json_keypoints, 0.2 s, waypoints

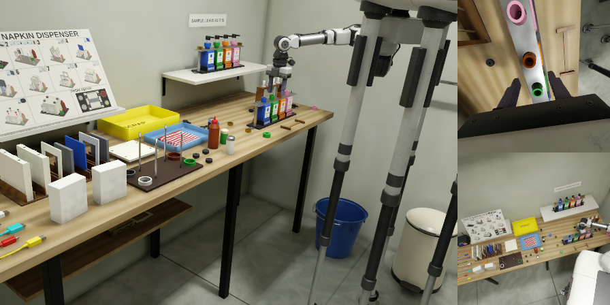R 637 204 142, 0 0 -100, -83 -56 0, 56. Base. Camera -1062 1085 581, 86 -34 -38, -33 -94 8
{"arm": {"points": [636.6, 204.1, 262.4, 668.5, 225.6, 142.5, 605.3, 182.8, 142.3]}, "base": [0.0, 0.0, 0.000]}

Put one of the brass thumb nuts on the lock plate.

{"arm": {"points": [636.7, 204.1, 269.4, 668.5, 225.6, 149.5, 605.3, 182.8, 149.4]}, "base": [0.1, -0.1, 0.000]}
